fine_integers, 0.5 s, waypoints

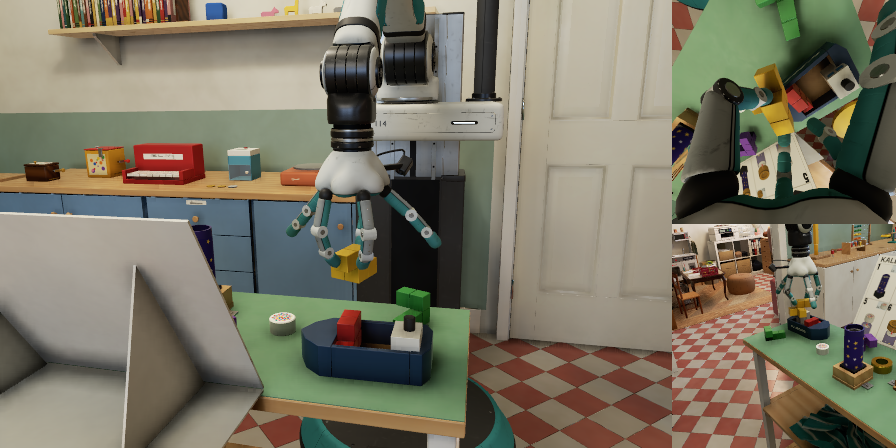R 648 -36 151, 0 -1 -100, 99 -14 0, 55, tips 0 -35 145, 113 -36 129, 23 32 146, -19 26 149, -113 -36 129. Camera 1391 91 379, -95 -19 -24, -19 98 -2
64765,-3555,15106,23693,20578,-75,5480,0,-3462,14530,11259,-3628,12910,2329,3171,14624,-1859,2634,14889,-11265,-3640,12944

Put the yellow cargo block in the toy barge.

71191,-2661,14774,30245,8323,51,3976,0,-3067,14454,11254,-3622,12918,2340,3176,14619,-1639,2113,14730,-11294,-3626,12934
